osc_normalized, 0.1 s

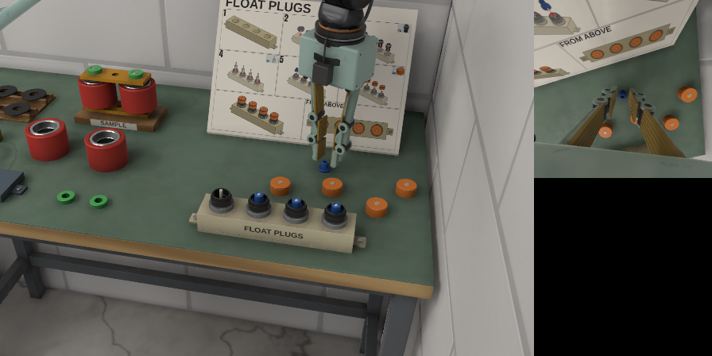R 906 -529 42, -1 0 -100, -42 -91 0, 29. Base. Camera -65 -571 661, 80 14 -58, 18 -98 2

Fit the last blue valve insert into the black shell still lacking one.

[0.002, -0.001, -0.008, 0.000, 0.000, 0.000, 0.67, 0.000, 0.000, 0.000]
